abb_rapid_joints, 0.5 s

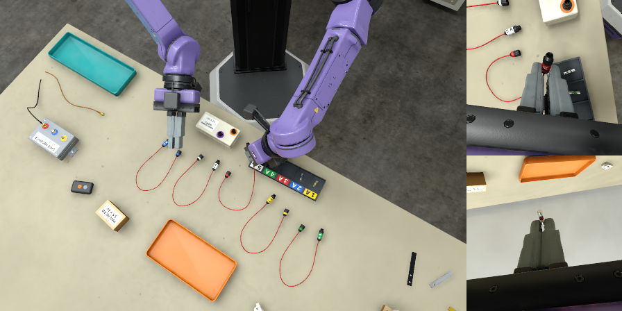R joints 145 26 16 124 -139 -55 156, 596 -249 171, 88 -13 -46, 18 98 7, 4. L joints 96 -12 52 27 0 -92 85, 603 -70 91, -18 -37 -91, -52 83 -23, 9. Torso joints 703. Camera 931 -85 955, -35 -4 -93, 4 100 -6
T_ROB_R: MoveAbsJ [145.5,25.6,15.7,123.9,-138.8,-54.9,156.1], vmax, fine, tool0;
T_ROB_R: g_MoveTo 4.2;
T_ROB_L: MoveAbsJ [95.8,-11.6,52.1,26.9,0.3,-92.3,84.6], vmax, fine, tool0;
T_ROB_L: g_MoveTo 9.2;
Set_torso [703.0];

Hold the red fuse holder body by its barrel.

T_ROB_R: g_MoveTo 0.0;
T_ROB_L: MoveAbsJ [95.9,-2.1,55.2,36.7,10.0,-90.9,99.6], vmax, fine, tool0;
T_ROB_L: g_MoveTo 0.0;
